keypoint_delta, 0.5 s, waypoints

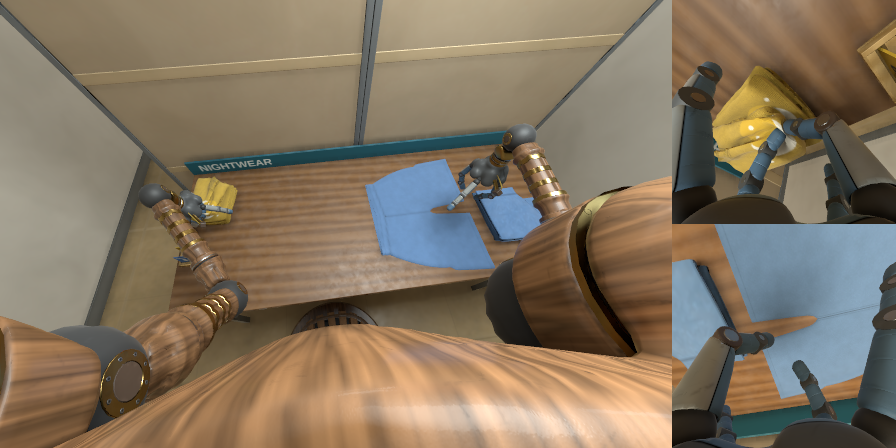R 564 781 547, 0 100 0, -63 0 78, 45, tips 0 -33 179, 146 0 157, 0 32 179, -146 0 158. L -593 868 490, -5 95 31, 7 32 -95, 0, tips 0 12 174, 116 0 177, 3 -7 173, -116 0 177. Base. Camera 969, 0 89 45, 100 0 0

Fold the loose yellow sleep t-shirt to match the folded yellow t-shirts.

R500500500503500497497500504t500500500i500500500m500501500r500500500 L499507497501500498501500498t500481487i500500500m498526479r500500500 B500500500
